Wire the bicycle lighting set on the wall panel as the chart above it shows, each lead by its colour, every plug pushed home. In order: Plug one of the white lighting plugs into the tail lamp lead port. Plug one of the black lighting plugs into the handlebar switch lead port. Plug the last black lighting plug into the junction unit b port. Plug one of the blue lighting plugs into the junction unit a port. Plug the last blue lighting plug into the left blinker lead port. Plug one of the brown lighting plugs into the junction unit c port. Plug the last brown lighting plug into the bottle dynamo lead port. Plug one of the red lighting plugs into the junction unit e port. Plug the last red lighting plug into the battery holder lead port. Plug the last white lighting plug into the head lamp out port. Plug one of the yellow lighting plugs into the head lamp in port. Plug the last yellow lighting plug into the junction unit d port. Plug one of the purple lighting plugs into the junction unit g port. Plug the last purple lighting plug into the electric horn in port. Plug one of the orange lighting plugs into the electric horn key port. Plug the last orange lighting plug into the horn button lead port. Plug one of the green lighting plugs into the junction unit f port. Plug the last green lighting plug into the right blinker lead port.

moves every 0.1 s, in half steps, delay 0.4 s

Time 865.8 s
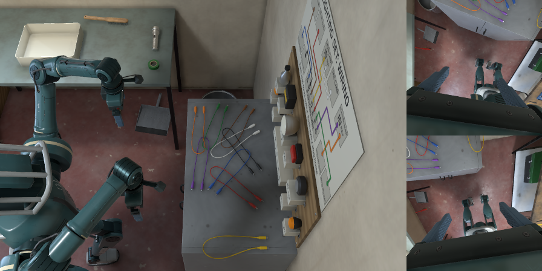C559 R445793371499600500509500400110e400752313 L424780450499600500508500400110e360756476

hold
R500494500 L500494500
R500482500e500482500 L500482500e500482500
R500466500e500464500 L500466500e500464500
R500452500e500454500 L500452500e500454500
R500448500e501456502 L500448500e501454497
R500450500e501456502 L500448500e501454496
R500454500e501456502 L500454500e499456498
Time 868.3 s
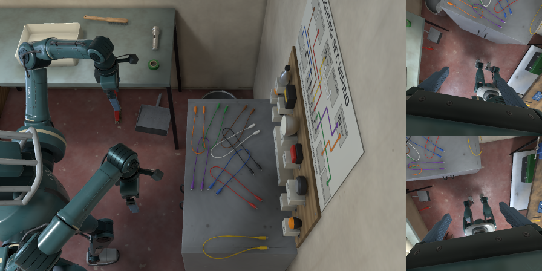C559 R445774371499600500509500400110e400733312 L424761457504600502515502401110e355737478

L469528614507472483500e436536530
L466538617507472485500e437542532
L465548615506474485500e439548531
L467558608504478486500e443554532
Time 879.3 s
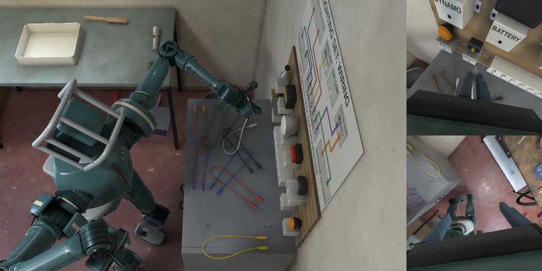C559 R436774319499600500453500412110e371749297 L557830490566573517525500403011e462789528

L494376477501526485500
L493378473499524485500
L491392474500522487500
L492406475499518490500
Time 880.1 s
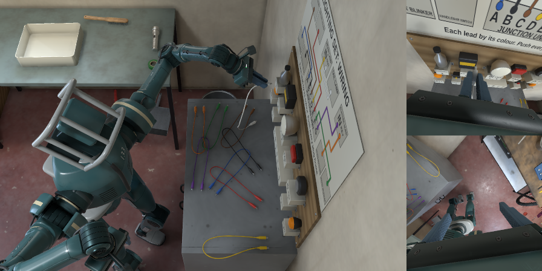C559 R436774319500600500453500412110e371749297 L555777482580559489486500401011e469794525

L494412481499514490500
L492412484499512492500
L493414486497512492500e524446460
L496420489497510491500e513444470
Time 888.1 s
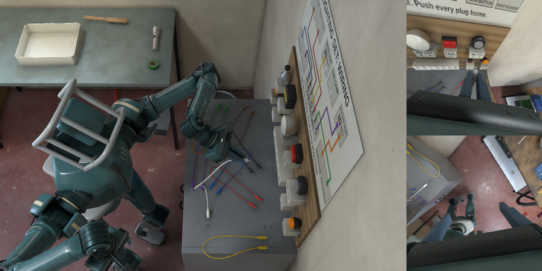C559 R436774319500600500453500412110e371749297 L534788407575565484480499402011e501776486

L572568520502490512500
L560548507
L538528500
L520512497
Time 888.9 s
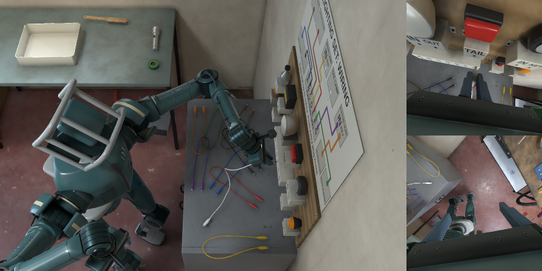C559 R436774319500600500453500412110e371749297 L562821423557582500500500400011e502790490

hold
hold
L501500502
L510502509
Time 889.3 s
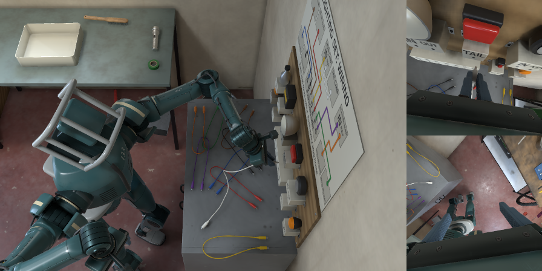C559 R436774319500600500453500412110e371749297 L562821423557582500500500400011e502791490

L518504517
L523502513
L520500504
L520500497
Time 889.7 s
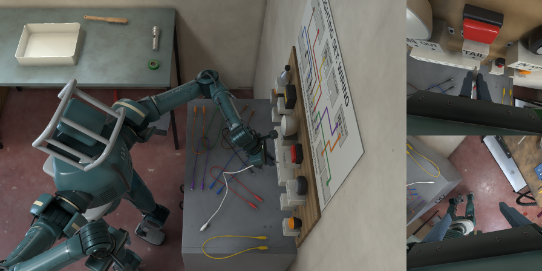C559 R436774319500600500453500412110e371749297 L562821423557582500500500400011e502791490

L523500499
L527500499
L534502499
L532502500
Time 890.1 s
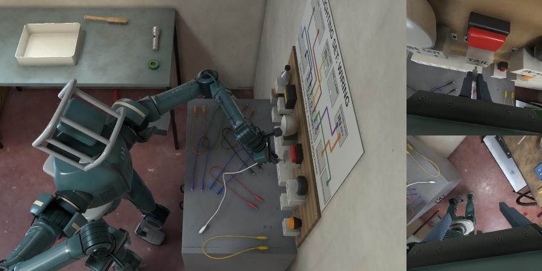C559 R436774319500600500453500412110e371749297 L567822425557582500500500400011e502791490

hold
hold
hold
hold
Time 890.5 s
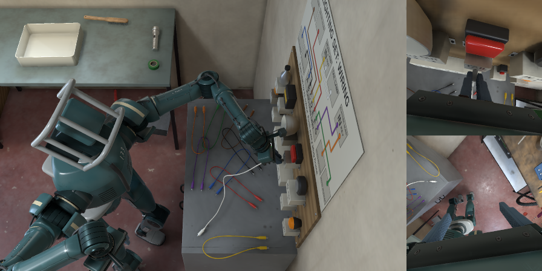C559 R435774319500600500453500412110e371749297 L569822425555583500500500400011e503791488

hold
hold
hold
hold
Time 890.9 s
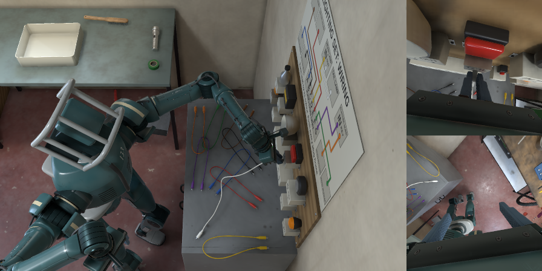C559 R435774319500600500453500412110e371749297 L569822425555584500500500400011e503791488

hold
hold
hold
hold
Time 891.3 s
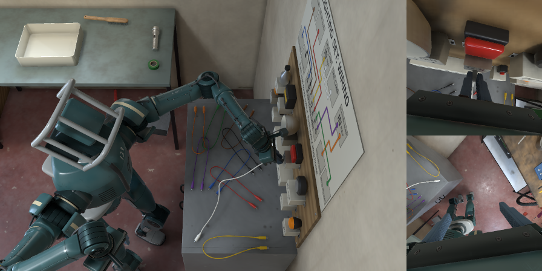C559 R435774319500600500453500412110e371749297 L569822425555584500500500400011e503791488

hold
hold
hold
hold
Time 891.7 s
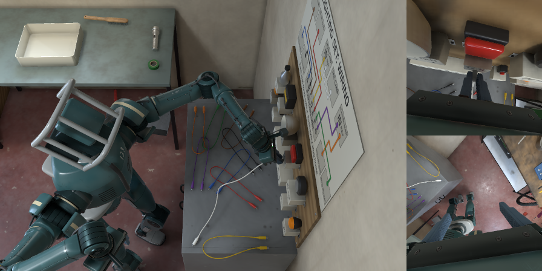C559 R435774319500600500453500412110e371749297 L569822425555584500500500400011e503791488

hold
hold
hold
hold
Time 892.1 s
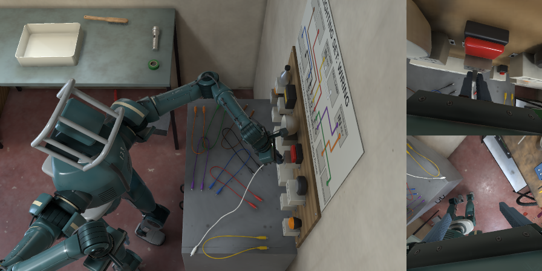C559 R435774319500600500453500412110e371749297 L569822425555584500500500400011e503791488

hold
hold
hold
hold
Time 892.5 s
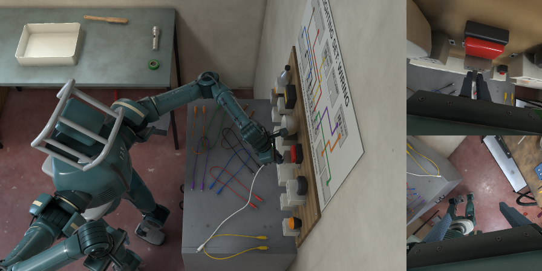C559 R435774319500600500453500412110e371749297 L569822425555584500500500400011e503791488

L511502501
L503500501498500494511
L500500500
hold
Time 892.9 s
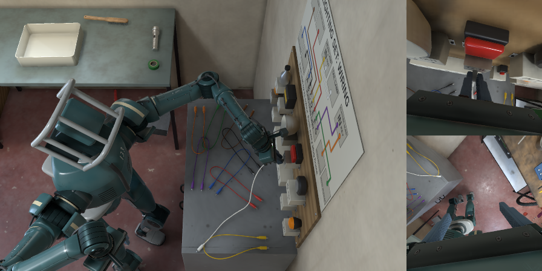C559 R435774319500600500453500412110e371749297 L569822425555584500500500400011e503791488

hold
L496496499
L484484501
L467470503
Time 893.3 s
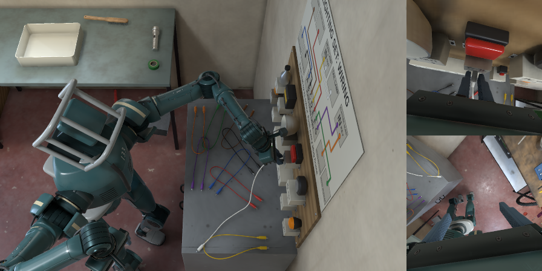C559 R436774319499600500453500412110e371749297 L570822425556583500500500400022e503791489

L445466512500506500500
L434474523500516500500e474490547
L450506534500526500500
L474538541500534500503
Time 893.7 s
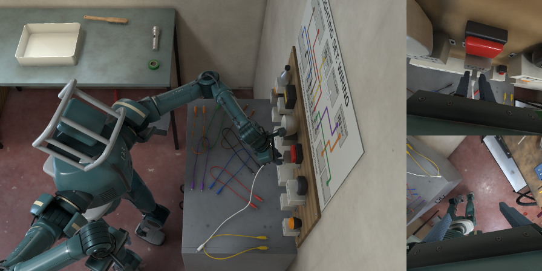C559 R436774319499600500453500412110e371749297 L567819425557582500500500400022e502790490

L488560546501538502500
L493566547501538502500
L492570545500536500500
L494574544500536500500
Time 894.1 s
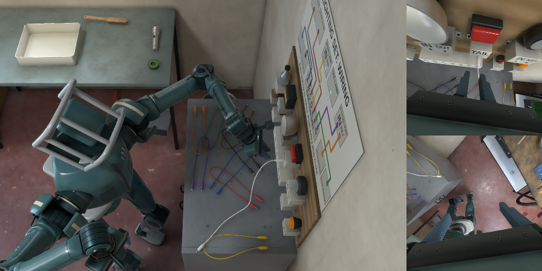C559 R436774319500600500453500412110e371749297 L556817430557582492486500401022e495792502

L494580544500538500500
L495584546500538500500
L495590546498536501500
L496594544500536500503
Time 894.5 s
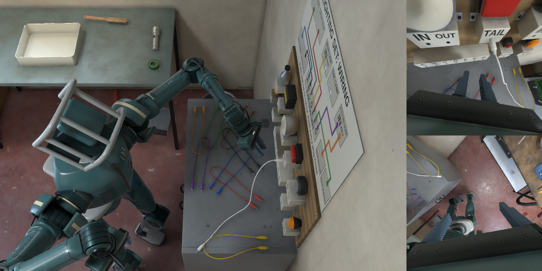C559 R436774319500600500453500412110e371749297 L555831439553582477460500408025e484798515

L504596530500532500500
L513592514500526500500
L519574494500516500500
L521552482499508498500
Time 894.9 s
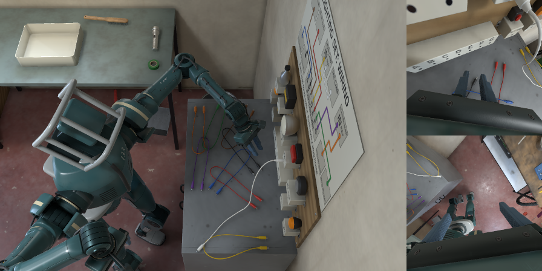C559 R436774319500600500453500412110e371749297 L553850449544582463437499423025e475800521

L517530482
L511514488
hold
hold
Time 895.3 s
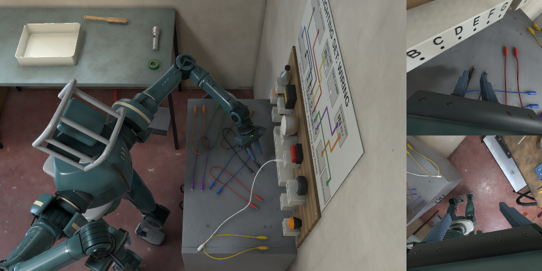C559 R436774319500600500453500412110e371749297 L555866452537582457425499434028e478802520

hold
L495518504502516499500
L490534508502530499500
L492540507500522500500
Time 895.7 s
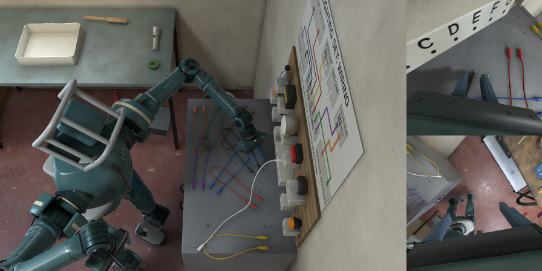C559 R436774319500600500453500412110e371749297 L558870449537582456424499434028e481803517

L497534503500508500500e510502492
L500526500e508498493
L502516499
hold
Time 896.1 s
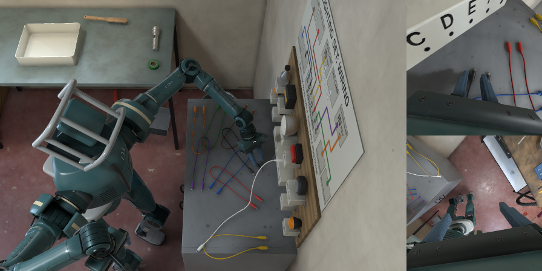C559 R436774319500600500453500412110e371749297 L557874450531582452417500445028e482804516

hold
L498500501
L498500501500500500472
hold
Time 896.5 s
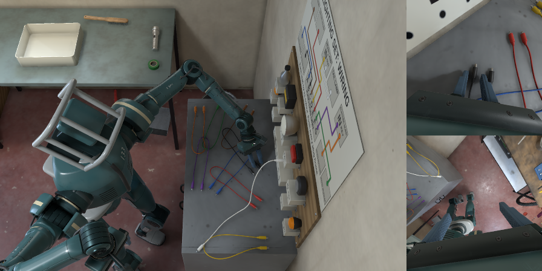C559 R436774319500600500453500412110e371749297 L557879450531582452416500446028e484804515

hold
hold
hold
hold
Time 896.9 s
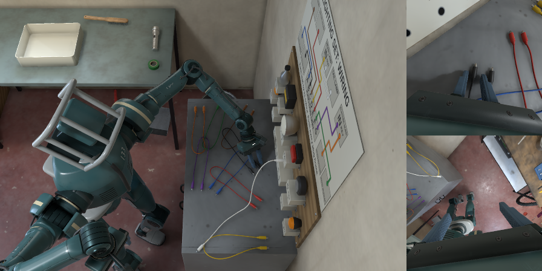C559 R436774319500600500453500412110e371749297 L556879450531582452416500446022e483804515

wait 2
L496476508500498500500
L491450518500496500500
L489420529500490500500
L485404537500484500500
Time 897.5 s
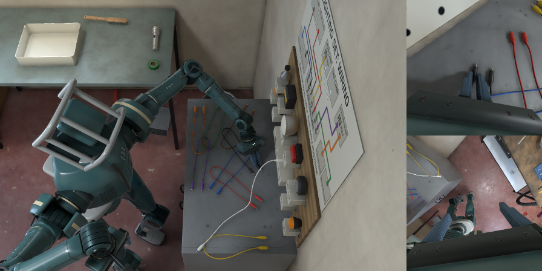C559 R436774319500600500453500412110e371749297 L556879450531582452416500446010e483804515

L486392545500476500500
L486392551500470500500
L491394560501462502500
L495402572501454502500
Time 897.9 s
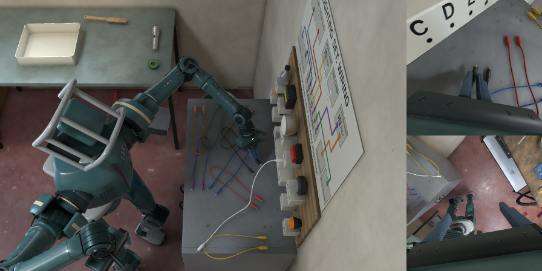C559 R436774319499600500453500412110e371749297 L554867454534582454419500441010e475801521

L497424584498446501500
L496454592498440501500e453502522
L497496596500438500500e455504517
L500534593500440500500e464500512
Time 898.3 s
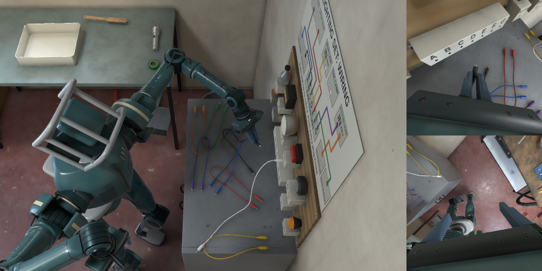C559 R436774319499600500453500412110e371749297 L551845466544582463436500423010e464798528

L514566580501448502500e486498507
L530578562499460503500
L544568536500476500500
L546548516500488500500
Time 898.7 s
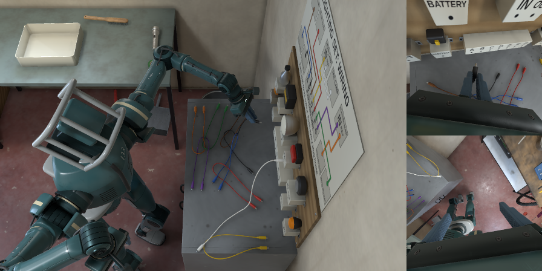C559 R436774319500600500453500412110e371749297 L550838485555582485474500403010e454799531

L535526503
L521512499
L508504499
hold
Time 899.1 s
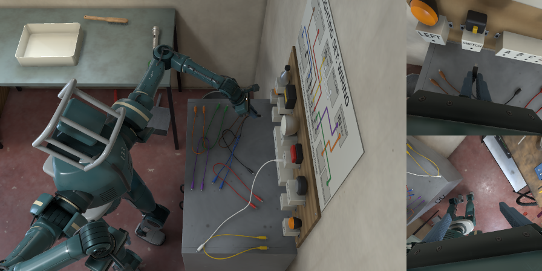C559 R436774319500600500453500412110e371749297 L556852497557582499499500400010e459798529

hold
hold
hold
L513500513
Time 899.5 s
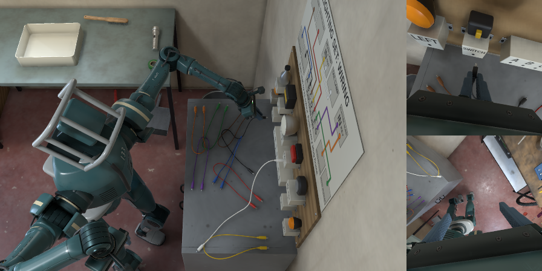C559 R436774319500600500453500412110e371749297 L560855497557582500500500400010e462799528

L524500521
L527500516
L521500506
L521498499
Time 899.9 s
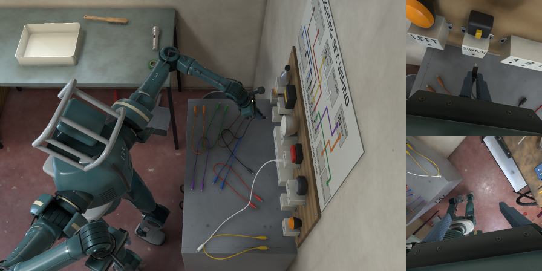C559 R436774319500600500453500412110e371749297 L560855497557582500500500400010e462799528

L523498499
L533498497501500496500
L542498498
L537500498
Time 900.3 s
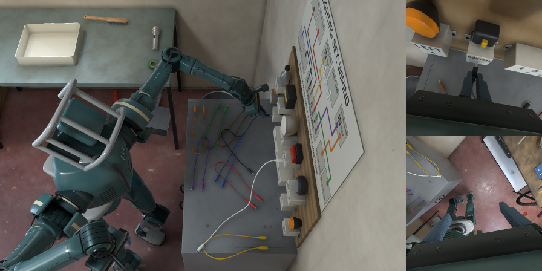C559 R436774319500600500453500412110e371749297 L565855500557582499500500400010e465799527

hold
hold
hold
L507492502
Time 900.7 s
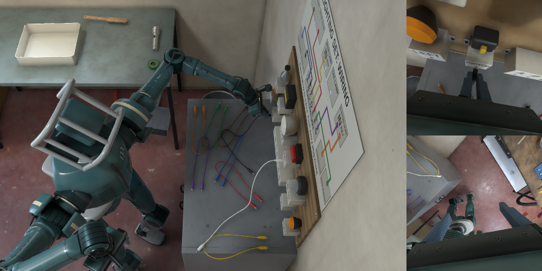C559 R436774319500600500453500412110e371749297 L568855500555583500499500400012e469799525

L496488501
L494488500
hold
L500498500
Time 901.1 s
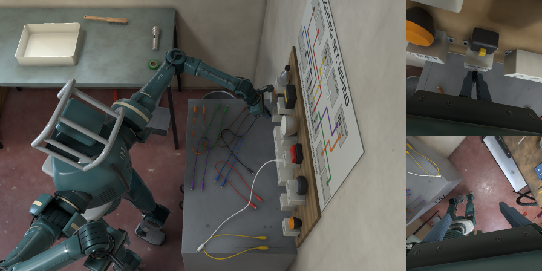C559 R436774319500600500453500412110e371749297 L568855500555583499499500400011e469799525

L506504500
L515504501
L522504501
L520504502
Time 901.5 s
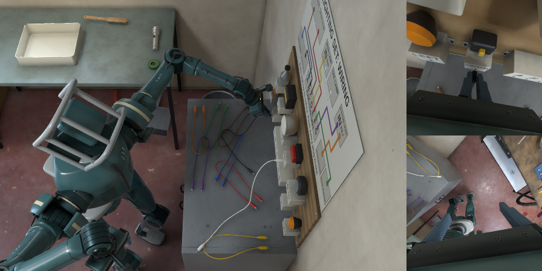C559 R436774319499600500453499412110e371749297 L568854500557582500500500400011e467799526

hold
hold
hold
L504500501
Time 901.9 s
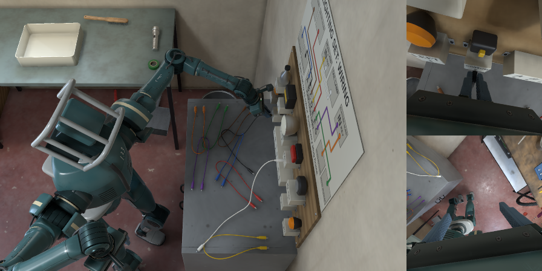C559 R436774319500600500453500412110e371749297 L569854500556583499499500400011e469799525

L500500500499498498511
hold
hold
hold
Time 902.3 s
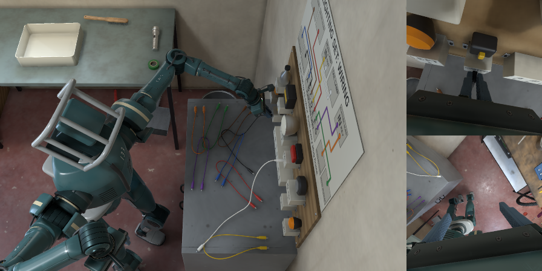C559 R436774319500600500453500412110e371749297 L570854500556583499500500400011e469799525

hold
hold
hold
hold
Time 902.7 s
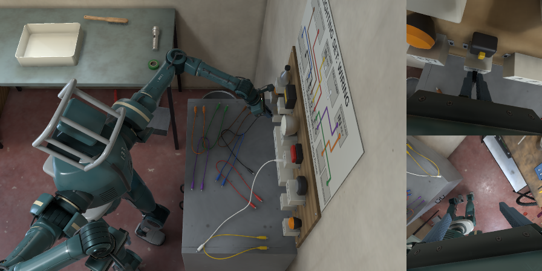C559 R436774319500600500453500412110e371749297 L570854500557582500500499400011e469799525

L496498501
L484486501
L465472502
L437462500
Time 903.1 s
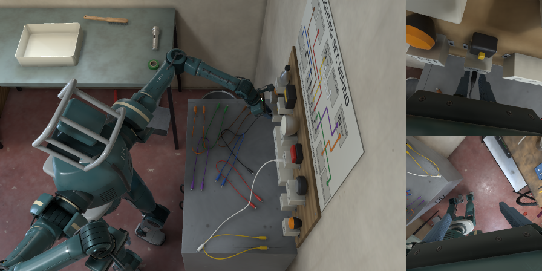C559 R436774319500600500453500412110e371749297 L570854500557582500500499400022e469799525

L415458499500502500500e428498531
L408456489500508500500e423504528
L413458473501514502500
L438458447501524502500
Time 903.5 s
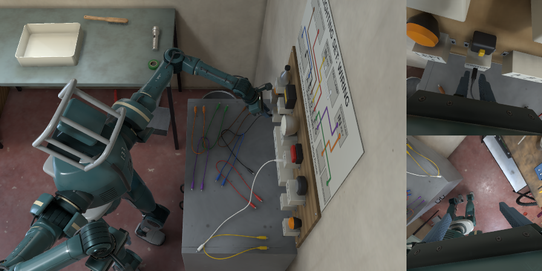C559 R436774319499600500453500412110e371749297 L565851500557582500501500400022e462798528

L464462426500532500503
L484474415500536500500
L490490415500538500500
L490512415500538500500
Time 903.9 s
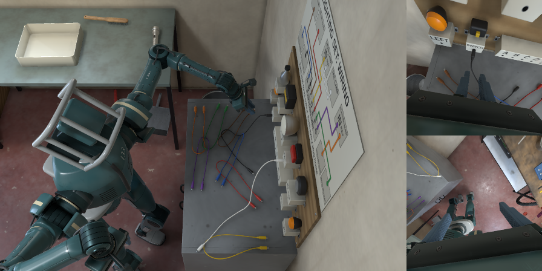C559 R436774319499600500453500412110e371749297 L548842497557582497496500400022e450799532

L490528415500538500500
L490548415498538501500
L491564417498536501503
L491576423498534501500
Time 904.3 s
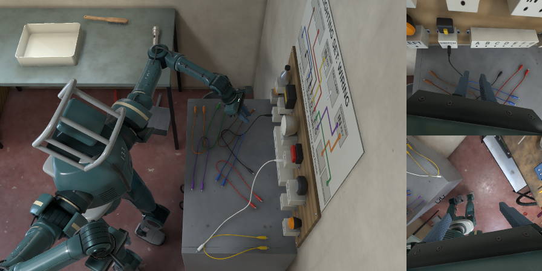C559 R436774319499600500453499412110e371749297 L544837478554582482468500405025e454798531

L493582429500530500500
L503582435500524500500
L512578441500518500500
L520562453500510500500
